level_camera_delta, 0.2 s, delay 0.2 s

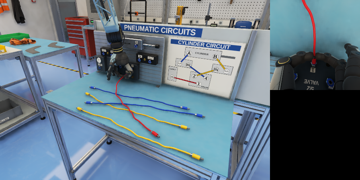R -77 431 962, 14 99 8, -87 8 48, 2, tips 0 -16 157, 30 102 173, 0 10 159, -30 101 173. Base. Camera 1268, 0 48 88, 100 1 0

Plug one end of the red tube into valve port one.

R497494498500500500529t500487502i500522485m500515502r500524484 B500500500
